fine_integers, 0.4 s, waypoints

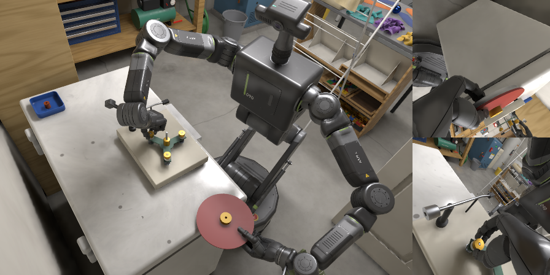R 470 -201 943, 0 -1 -100, -97 -25 0, 16, tips 14 31 124, 24 62 126, 6 61 125, -10 42 56, -22 42 51. L 491 254 856, 4 -97 24, -1 24 97, 10, tips 15 -35 124, 23 -59 125, 6 -60 125, -10 -43 56, -22 -41 51. Base. Camera 914 362 1756, -54 -38 -75, -67 74 10
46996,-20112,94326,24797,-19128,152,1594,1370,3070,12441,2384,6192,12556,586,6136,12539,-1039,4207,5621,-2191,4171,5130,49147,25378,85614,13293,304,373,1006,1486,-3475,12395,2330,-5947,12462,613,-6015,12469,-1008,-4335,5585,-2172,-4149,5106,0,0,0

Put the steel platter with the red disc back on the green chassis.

46996,-20112,94326,14422,-27858,14,104,1847,5062,11841,2214,5228,12251,529,5254,12123,-1039,4307,5521,-2118,4086,5200,49101,25313,85777,13111,332,349,0,2171,-8032,9594,1835,-2843,10675,487,-3515,11062,-1021,-4363,5560,-2107,-4067,5171,1,-2,0
